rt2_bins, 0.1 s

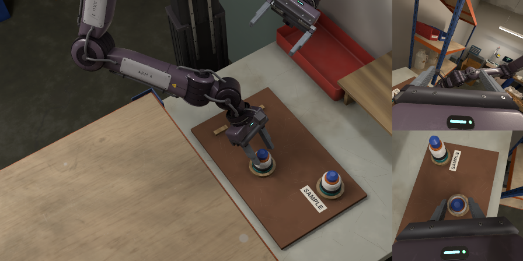R 437 -34 87, 45 24 -86, 46 -89 -1, 52. L 316 58 379, 48 -88 -7, -82 -47 31, 110. Base. Camera 1231 -412 1429, -57 15 -81, 38 92 -10

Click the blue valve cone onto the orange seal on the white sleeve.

0 125 126 136 128 128 128 135 128 128 128 128 128 128 0 128 128 128
